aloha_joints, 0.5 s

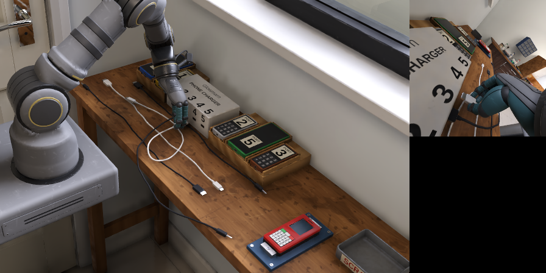R joints 9 45 38 103 125 -84 -20, 418 36 836, -4 -8 -100, -24 -97 8, 11, tips 12 26 105, 18 52 106, 3 50 106. Torso joints 530. Base. Camera -267 -941 1689, 50 63 -60, 81 -59 5
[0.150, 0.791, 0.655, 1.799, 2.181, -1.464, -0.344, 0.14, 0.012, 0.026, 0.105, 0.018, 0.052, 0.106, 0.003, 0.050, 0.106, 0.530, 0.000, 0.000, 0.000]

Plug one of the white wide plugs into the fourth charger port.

[0.112, 0.845, 0.628, 1.699, 2.163, -1.519, -0.362, 0.00, 0.012, 0.030, 0.104, 0.018, 0.049, 0.105, 0.003, 0.047, 0.104, 0.530, 0.000, 0.000, 0.000]
